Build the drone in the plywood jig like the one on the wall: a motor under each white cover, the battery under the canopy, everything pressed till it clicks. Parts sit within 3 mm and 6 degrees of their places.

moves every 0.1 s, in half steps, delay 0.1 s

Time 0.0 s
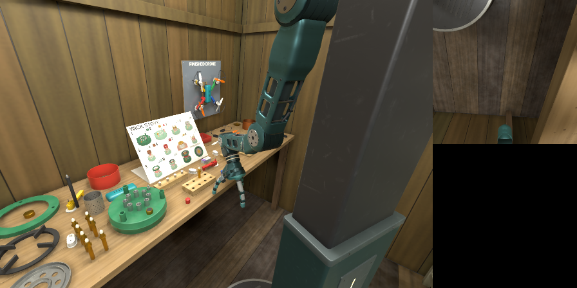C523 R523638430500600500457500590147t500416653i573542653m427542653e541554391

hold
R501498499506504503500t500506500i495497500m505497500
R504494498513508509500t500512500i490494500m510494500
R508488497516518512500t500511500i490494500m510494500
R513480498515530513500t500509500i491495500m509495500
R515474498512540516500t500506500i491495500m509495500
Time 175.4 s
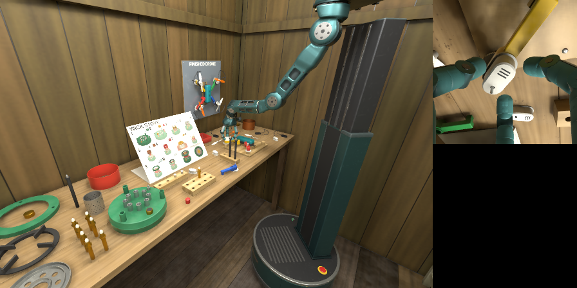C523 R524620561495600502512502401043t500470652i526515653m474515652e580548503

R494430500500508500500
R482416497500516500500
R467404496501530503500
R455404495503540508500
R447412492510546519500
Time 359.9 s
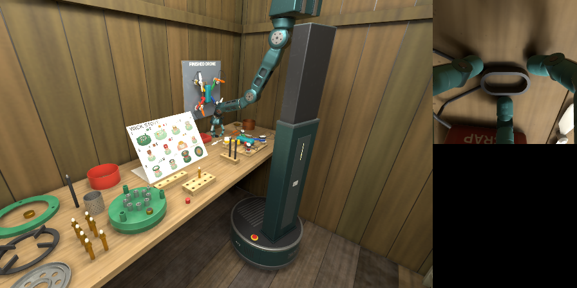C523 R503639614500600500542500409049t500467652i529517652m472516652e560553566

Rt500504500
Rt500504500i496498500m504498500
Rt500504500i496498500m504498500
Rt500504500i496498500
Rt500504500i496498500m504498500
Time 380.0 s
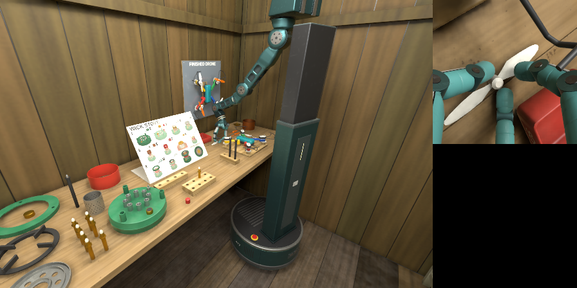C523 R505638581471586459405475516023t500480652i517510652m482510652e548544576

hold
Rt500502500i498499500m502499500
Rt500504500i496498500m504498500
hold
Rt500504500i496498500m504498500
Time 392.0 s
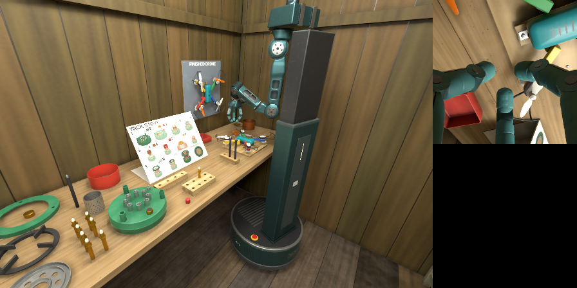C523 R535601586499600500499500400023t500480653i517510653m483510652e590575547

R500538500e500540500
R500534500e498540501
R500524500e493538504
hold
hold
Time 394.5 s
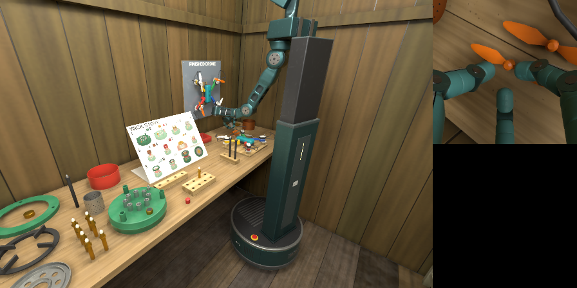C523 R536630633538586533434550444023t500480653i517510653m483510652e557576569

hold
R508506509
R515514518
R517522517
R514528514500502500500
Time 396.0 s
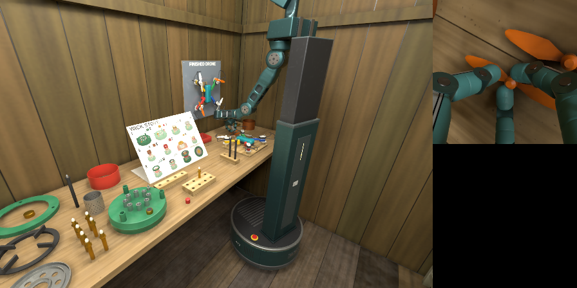C523 R540638637538587532434550444012t500488653i513507653m486508653e556575572

Rt500506500
Rt500506499i500500499
Rt500502498i494497498m506497498
Rt500503497i491495496m509495496
Rm509495496
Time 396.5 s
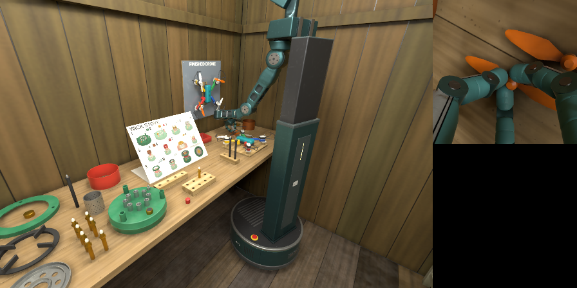C523 R540638637538587532434550444007t500494651i512507652m487508652e556575571

Ri493496497
hold
hold
R499480498
R499460498500498500500t500501499i492495496
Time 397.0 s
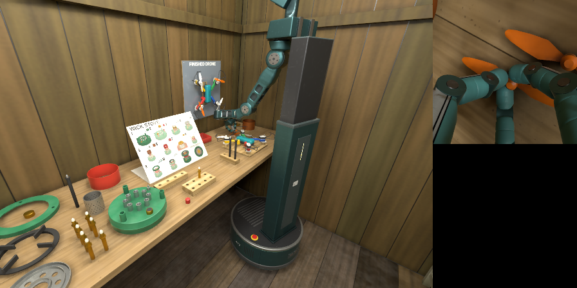C523 R540636637538587532434550444006t500494651i512507652m487508652e557575571

R498444494500496500500
R494430489500494500500
R489416481500490500500i493495496
R484406472500484500500i493495496
R477406457500474500500i493495496
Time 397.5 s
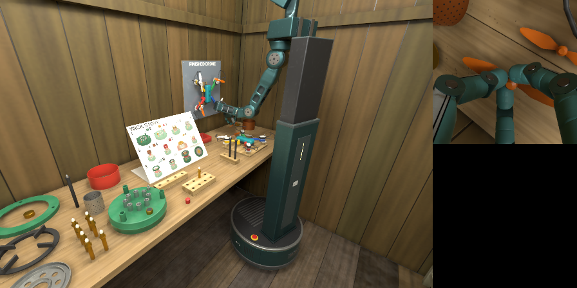C523 R537616633534587535439549438006t500494651i512507652m487508652e562578565

R471412443500468497500t500501500i493495496
R466432432500460497500i493495496m507495496
R461458425500454500500i493495496m507495496
R466500437500460500500i493495496m507495496
R474536454500470500500i493495496m507495496
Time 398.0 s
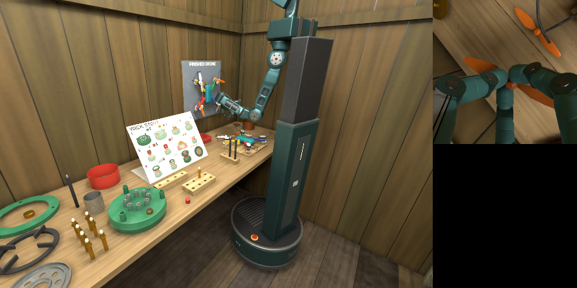C523 R528601616520587546465550421006t500494651i512507652m487508652e569582555

R485548473500482500500i493494496m507494497
R493544488500492500500i493494496m507494497
R497528497i493494496m507494497
Ri493494496m507494496
Ri493494496m507494496
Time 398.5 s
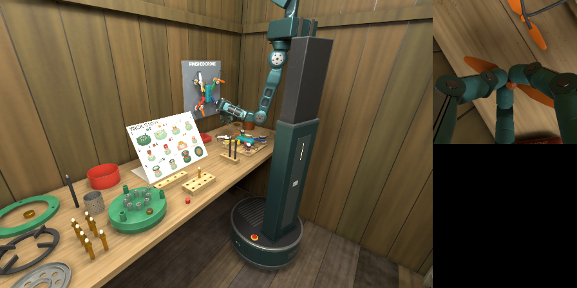C523 R526610612516586548472550418006t500494651i512507652m487508653e574583552

Ri493494496m507494496
Ri493494496m507494496 B499500500
Ri493494496m507494496 B493500500
Ri493494496m507493496 B482500500
Ri493494496m507493496 B469500500
R505496493500500500500i493494496m507493496 B457500500
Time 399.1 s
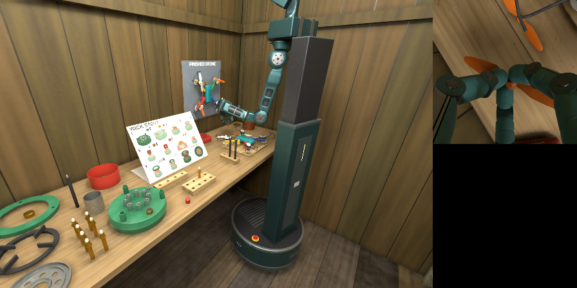C523 R528611609516587547472550418006t500494651i512507652m487508653e578583546

Ri493494496m507493496 B448500501
R503496495i493494495m507493495 B442500501
Ri493494495m507493495 B439500501
Ri493494496m507493496 B438500500
Ri493494496m507493496 B440500501
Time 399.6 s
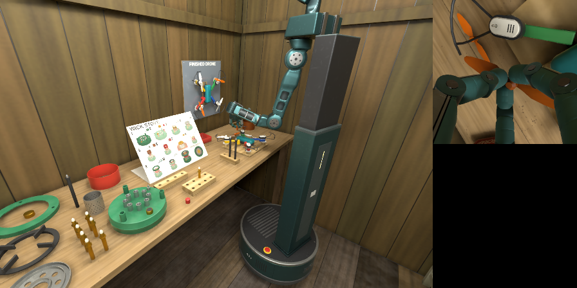C523 R545610582516587547472550418006t500494651i512507652m487507652e595583520

Ri493494496m507493496 B445500501
Ri493494496m507493496 B454500501
Ri493494496m507493496 B464500500
Ri493494496m507493496 B475500500
Ri493494496m507493496 B488500500
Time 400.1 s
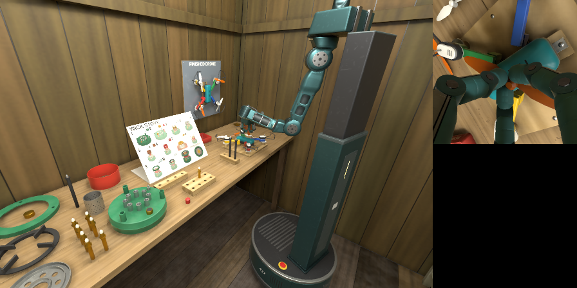C523 R560610560516586548472550418006t500494651i512507652m487507652e608583500

Ri493493496m507493496
Ri493493496m507493496
Ri493493496m507493496
Ri493493496m507493496
Ri493493496m507493496
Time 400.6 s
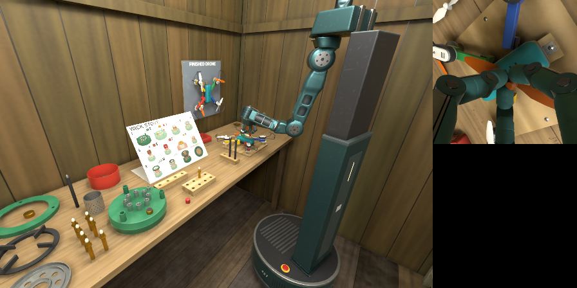C523 R560610560516587547472550418006t500494651i512507652m487507652e608583500

Ri493493496m507493496
Ri493493496m507493496
Ri493493496m507493496
Ri493493496m507493496
Ri493493496m507493496
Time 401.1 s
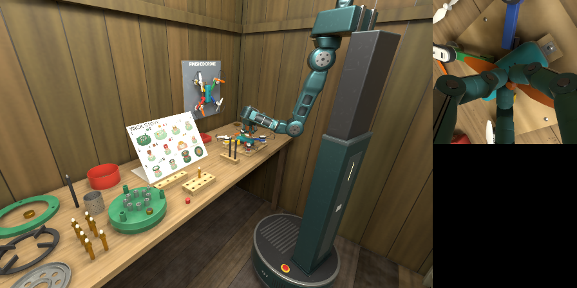C523 R560610560516587547472550418006t500494651i512507652m487507652e608583500

R499498486500492500500i493493496m507493496
R495498465500480500500i493493496m507493496
R494500445500468500500i493493496m507493496
R492500431500460500500i493494496m507493496
R490500425500456500500i493494496m507493496
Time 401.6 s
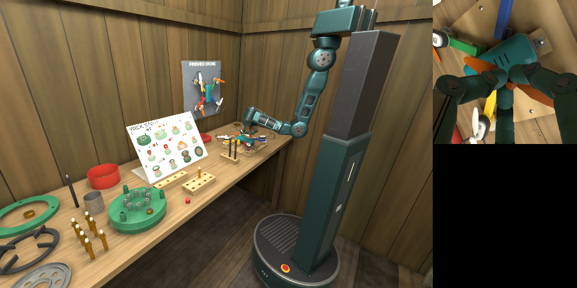C523 R559610551508587549488550414006t500494651i512507652m487507652e618584496

R489502426500456500500i493494496m507493496
R492510440498462501500i493494496m507493496
R494520455498470501500i493494496m507493496
R497518474498482501500i493494496m507493496
Ri493494496m507493496
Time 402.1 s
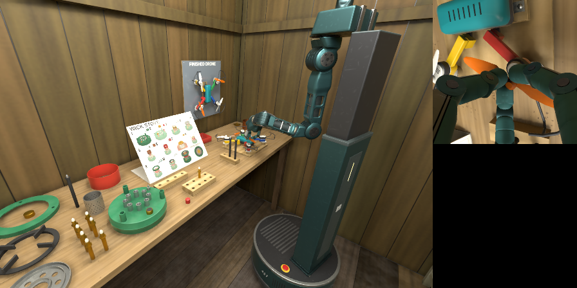C523 R556613534490586549517550415006t500494651i512507652m487507652e630584496

Ri493494496m507493496
Ri493494496m507493496
R500500500i493494496m507493496
R497504500494500502500i493494496m507493496
R497510500488500507500i493494496m507493496
R497512500489500506500i493494496m507493496
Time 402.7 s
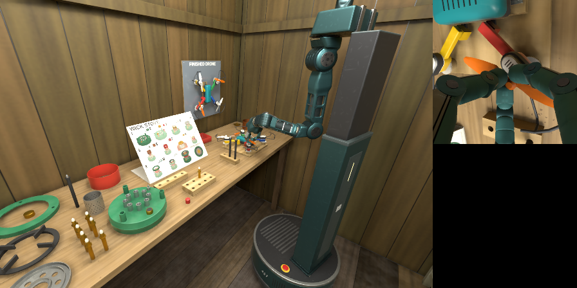C523 R556614534488588546517548414006t500494651i512507652m487507652e631584496

R500512500i493494496m507493496
R500514500i493494496m507493496
R500516500i493494496m507493496
R500510500i493494496m507493496
Ri493494496m507493496
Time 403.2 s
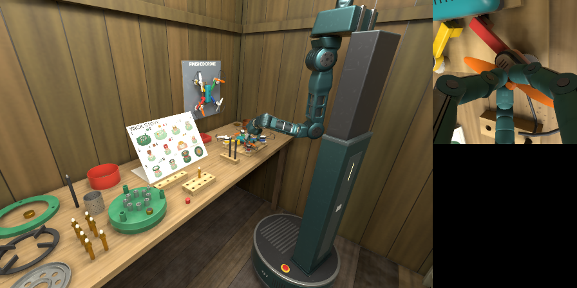C523 R556618534486589543517545412006t500494651i512507652m487507652e632584496

R500500500i493494496m507493496
Ri493494496m507493496
Ri493494496m507493496
R500502500i493494496m507493496
R500504500i493494496m507493496
R500512500i493494496m507493496
R500520500i493494496m507493496
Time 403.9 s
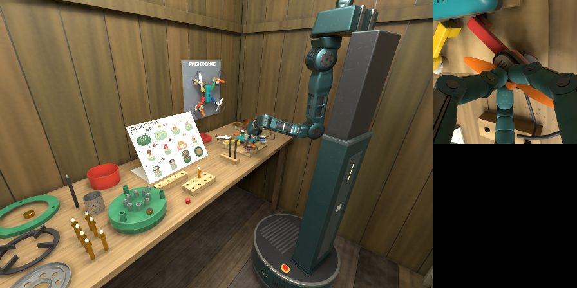C523 R556619534486589543517545412006t500494651i512507652m487507653e632584496

R500524500i493494496m507493496
R500530500i494494496m506493496
R500532500t500503498i493496497m507496497
hold
hold
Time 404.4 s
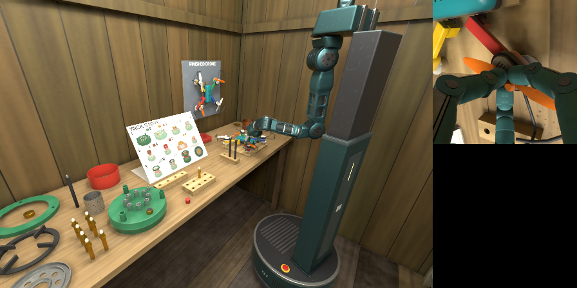C523 R555620534485588544516546413006t500493651i511506650m487507651e632584496

R500532500t500503499
R500536500
hold
hold
R500518500
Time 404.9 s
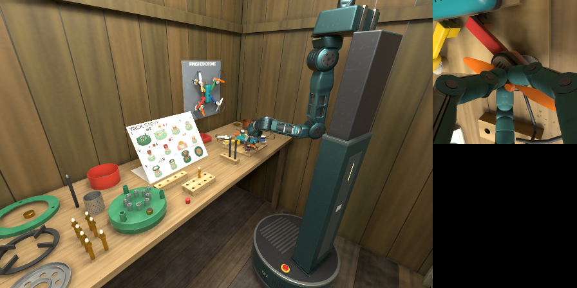C523 R555620534484588544515547413005t500494651i511506650m487507651e632584496

R500504500t500502499i495497499m505497499
R500500500t500501499i498499499m502499499
Rt500499500i500500499m500500499
Rt500498500i501500499m499500499
Rt500498500i501501499m499501499
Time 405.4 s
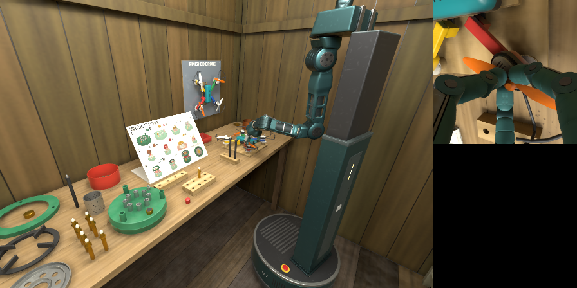C523 R556619534486589543517545412008t500492651i512507651m486508651e632584496

R500502500t500497500i502501500m498501500
Rt500492500i506503500m495503500
Rt500489501i509505502m493504501
Rt500491501i511506503m495503501
Rt500494501i505503502m499501501
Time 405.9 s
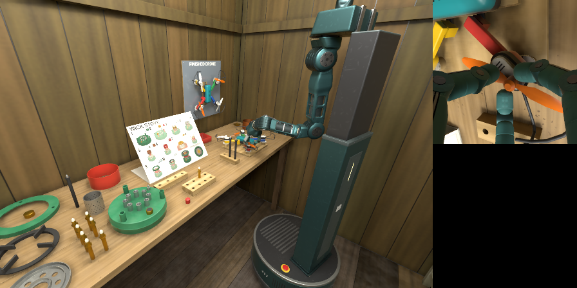C523 R556620533486589543517545412026t500481652i520511652m480512652e632584496

Ri499500501m502499501
Ri497498500
Rm502499500
hold
hold
R500480500t500502499i498499499m503498499
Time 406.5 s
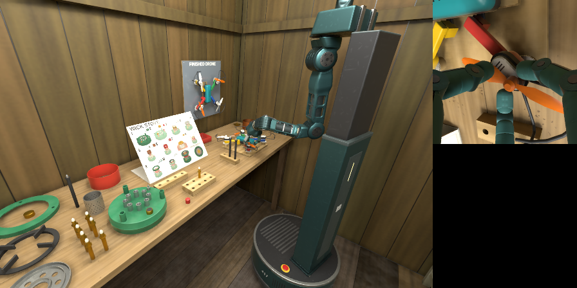C523 R556620534486589543517545412026t500479652i519511652m481511653e632584496

R500458503t500505498i493496497m507496497
R502440512t500501499i498499499m502499499
R505430522500502500500t500499501i501500501m498501501
R510422541502504499500
R514420561502504499500
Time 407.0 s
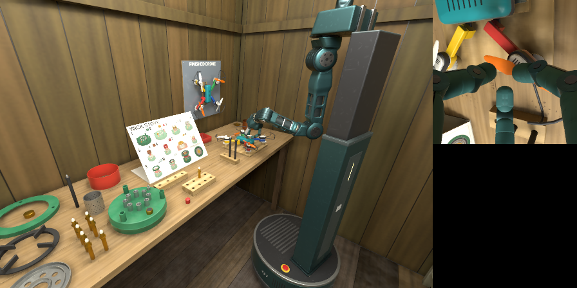C523 R556605537486589543516545412021t500480652i516509652m484509652e628584495

R518428578502504499500
R521442592504504499500
R526462603506502498500
R528482609
R528502612503498497500
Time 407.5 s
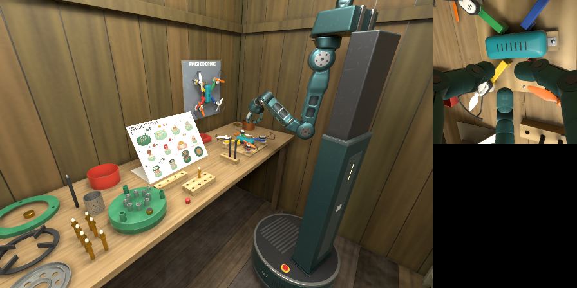C523 R562590561489589545514546413023t500480653i517510652m482510653e620584497

R528522609504496499500
R527540605504494499500
R525554599504492499500
R521568592504490499500
R520580584504490499500
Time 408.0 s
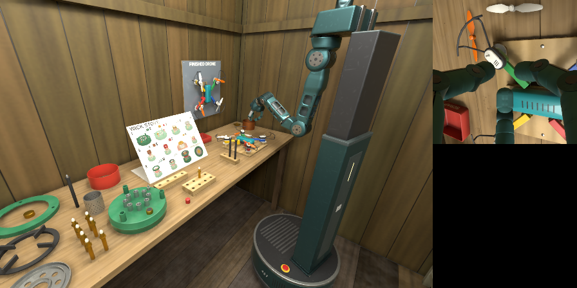C523 R570598591488588547520548415023t500480653i517510652m482510653e618584502

R517588571503492500500
R514592558503492500500
R510588544502494499500
R507580528502496499500
R503566513
